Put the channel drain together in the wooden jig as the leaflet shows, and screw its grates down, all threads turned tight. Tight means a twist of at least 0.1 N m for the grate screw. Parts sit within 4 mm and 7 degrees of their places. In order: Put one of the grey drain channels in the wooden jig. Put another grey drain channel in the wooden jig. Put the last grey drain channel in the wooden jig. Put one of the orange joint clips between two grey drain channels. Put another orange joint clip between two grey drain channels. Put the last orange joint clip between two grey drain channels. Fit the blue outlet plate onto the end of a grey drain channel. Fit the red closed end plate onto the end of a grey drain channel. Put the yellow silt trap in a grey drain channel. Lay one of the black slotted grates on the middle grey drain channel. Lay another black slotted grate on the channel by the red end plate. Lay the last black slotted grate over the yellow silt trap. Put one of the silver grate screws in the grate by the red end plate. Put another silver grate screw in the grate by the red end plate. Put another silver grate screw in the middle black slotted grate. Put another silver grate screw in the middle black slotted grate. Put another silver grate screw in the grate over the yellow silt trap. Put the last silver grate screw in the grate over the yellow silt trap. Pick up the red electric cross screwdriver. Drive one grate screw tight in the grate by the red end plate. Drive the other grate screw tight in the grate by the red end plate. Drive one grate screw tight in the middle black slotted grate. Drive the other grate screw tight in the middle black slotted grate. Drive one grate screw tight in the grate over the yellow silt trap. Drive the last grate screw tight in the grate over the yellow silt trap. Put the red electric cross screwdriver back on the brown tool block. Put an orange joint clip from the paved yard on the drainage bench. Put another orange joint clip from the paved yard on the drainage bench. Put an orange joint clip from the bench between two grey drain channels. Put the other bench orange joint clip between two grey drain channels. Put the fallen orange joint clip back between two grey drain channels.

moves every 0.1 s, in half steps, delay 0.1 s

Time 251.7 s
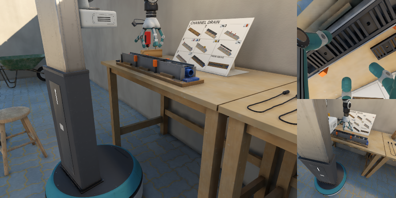C520 R502523547500600501585500553078t500453647i618462624m528538646r472538647l390464630e454372531

hold
hold
R503500518t500501499i495502506m499499500r501499500l497499499
R508504541t500504499i494502506m498498500r502498500
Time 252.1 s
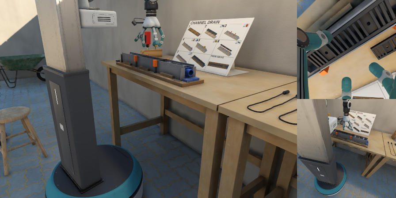C520 R502522547500600500585500553078t500453647i618462624m528538646r472538647l390464630e454372532

R512510565500498500500t500501500i495501505m499500500r501499500
R515514583500496500500
R517522593
R520532596502498500500
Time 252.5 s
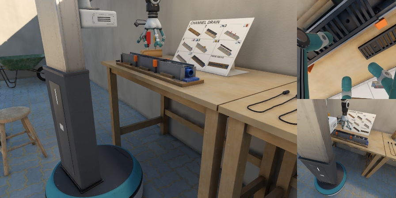C520 R506525563500600499584501555075t500454647i613463629m527537646r473537647l387463629e460376541

R522538595
R519542592502500500500
R514548579
R511550565
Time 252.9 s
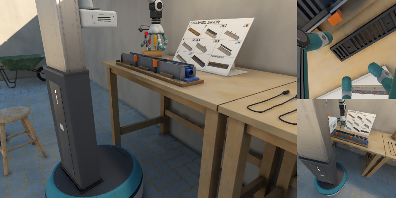C520 R510534584500600499583501555076t500454647i612463629m527538646r473537647l388463630e468386555

R506540546
R501526529
R501510510
R500502500
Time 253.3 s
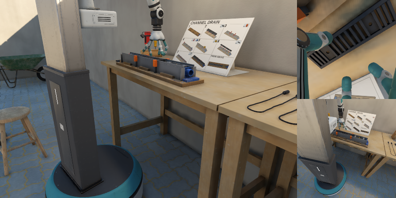C520 R511543593500600500583500555076t500454647i612463629m527538646r473537647l388463630e471392561

hold
hold
R500520498
R500546498
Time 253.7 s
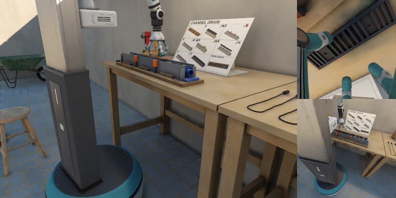C520 R512544593500600500583500555076t500454647i612463629m527538646r473537647l388463630e472393562

R500560498
R500562498
R499552496
R499536496
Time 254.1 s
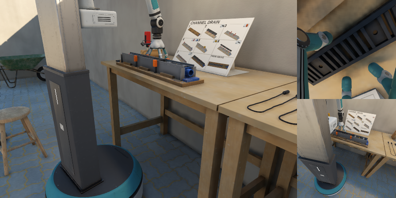C520 R512558593500600500583500555076t500454647i612463629m527538646r473537647l388463630e478402566

R499516496
R500504498
hold
hold
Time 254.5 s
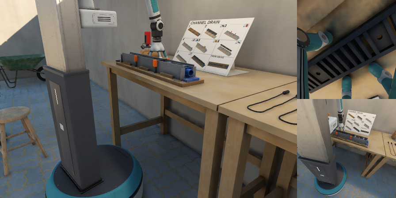C520 R512560593500600500583500555075t500454647i612463629m527537646r473537646l388463630e479404567

Rt500504500m499497501r501497501
Rt500507500m497495500r504495500
Rt500510500m495492500r506492500
Rt500511500m493491500r507490500
Rt500512500m493491500r507490500
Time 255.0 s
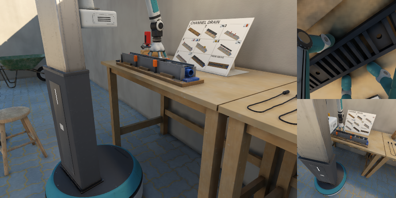C520 R512560593500600500583500555064t500460647i612463629m524532647r477532647l388463630e479404567

Rt500505498i500501500m498497499r502497499
Rt500514493i497501503m494491495r506491495l502501502
Rt500522489i494502505m490485492r511485492l505502505
Rt500524489i494502505m489484492r512483492l508503507
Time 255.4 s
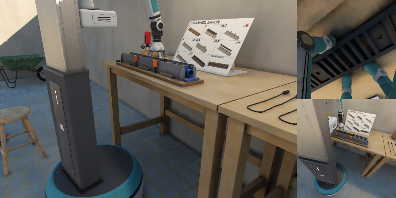C520 R512560593500600500583500555061t500462647i612464630m522531647r478531647l388464630e479404567

R500504498t500524490i494502505m490483493l508502506
R500506498i494502505r510483493l507502505
R500508498i494502505l506502505
Ri494502504m491483493l506502504
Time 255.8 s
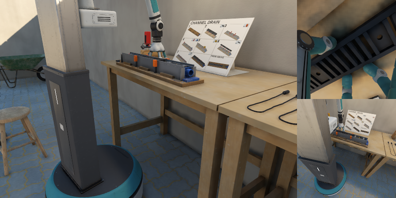C520 R512560593500600500583500555058t500463646i604466637m521531646r479531646l397467638e479404567

Ri495502503l506502504
R500510498
Ri494502504r509482493l506502504
Rm489484493r511483493
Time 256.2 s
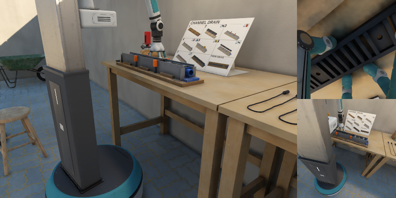C520 R512560593500600500583500555058t500463646i601467639m521531646r479531646l399467639e479404567

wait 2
Ri509497493l491497493
Ri510497492l489497491
Ri510497491m490484493l489496491
hold
Ri504499496l498499498
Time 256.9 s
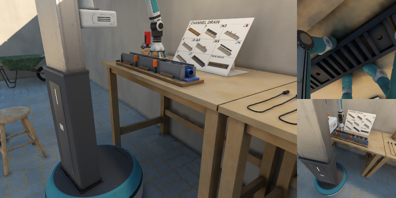C520 R512560593500600500583500555058t500463646i609464633m520531646r479531646l390464632e479404567

hold
Rr510483493l501501501
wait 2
R500506498
R500502498
R500500498
